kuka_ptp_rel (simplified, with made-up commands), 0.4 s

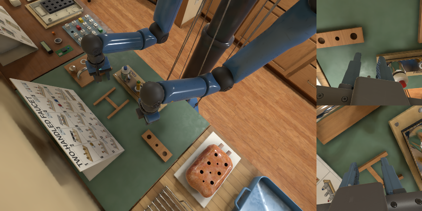R joints 25 3 106 0 -110 101, 418 -371 981, -1 0 -100, -81 59 0, 44. L joints -35 26 85 0 -111 1, 492 -71 1036, 0 0 -100, -55 -83 0, 32. Torso joints 830. Base. Camera 714 15 1702, -41 -10 -91, -51 85 13

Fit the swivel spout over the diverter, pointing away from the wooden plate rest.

R: PTP_REL {A1 4.46, A2 0.68, A3 -0.47, A4 -0.61, A5 -0.64, A6 13.83}
L: PTP_REL {A1 0.27, A2 0.36, A3 -0.85, A4 0.12, A5 0.36, A6 -0.22}
SET_base({forward -1.1, left -0.4, turn_left -0.06})
